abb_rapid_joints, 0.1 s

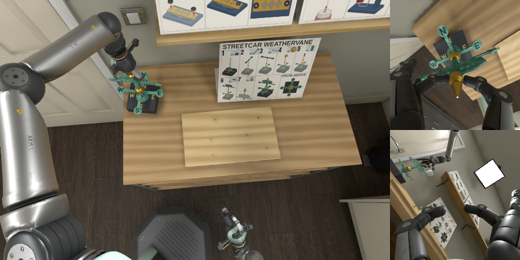R joints 16 14 -59 32 -43 104 -9, 388 -57 949, 36 69 62, -7 -65 76, 32, tips 0 -26 129, 23 102 129, 0 24 131, -23 103 129. L joints 110 60 -135 65 -69 22 -168, 532 590 1096, 0 -3 -100, 12 -99 3, 22, tips 0 23 129, 23 -78 144, 0 -17 131, -23 -78 145. Torso joints 926. Base. Camera 335 71 1960, 21 19 -96, 66 -75 -1
T_ROB_R: MoveAbsJ [16.0,14.5,-59.1,31.8,-42.6,103.8,-8.5], vmax, fine, tool0;
T_ROB_R: g_MoveTo 31.9;
T_ROB_R: Set_thumb [0.0,-25.8,128.8];
T_ROB_R: Set_index [23.0,102.3,129.1];
T_ROB_R: Set_middle [0.0,23.7,130.7];
T_ROB_R: Set_ring [-23.0,102.6,129.2];
T_ROB_L: MoveAbsJ [110.4,60.1,-135.1,65.0,-68.5,22.0,-168.1], vmax, fine, tool0;
T_ROB_L: g_MoveTo 22.1;
T_ROB_L: Set_thumb [0.0,23.2,129.0];
T_ROB_L: Set_index [23.0,-78.3,144.3];
T_ROB_L: Set_middle [0.0,-16.6,130.6];
T_ROB_L: Set_ring [-23.0,-77.6,145.1];
Set_torso [925.8];
Set_base [0.0,0.0,0.0];

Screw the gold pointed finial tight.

T_ROB_R: MoveAbsJ [15.9,14.5,-59.1,31.9,-42.6,103.8,-8.6], vmax, fine, tool0;
T_ROB_R: g_MoveTo 32.4;
T_ROB_R: Set_thumb [0.0,-26.0,128.9];
T_ROB_R: Set_index [23.0,102.6,128.8];
T_ROB_R: Set_middle [0.0,23.9,130.6];
T_ROB_R: Set_ring [-23.0,102.6,129.3];
T_ROB_L: MoveAbsJ [109.3,61.0,-132.3,65.1,-69.7,20.4,-156.9], vmax, fine, tool0;
T_ROB_L: g_MoveTo 28.9;
T_ROB_L: Set_thumb [0.0,29.2,129.0];
T_ROB_L: Set_index [23.0,-81.3,143.3];
T_ROB_L: Set_middle [0.0,-21.6,130.6];
T_ROB_L: Set_ring [-23.0,-80.6,144.1];
Set_base [0.0,0.1,0.0];
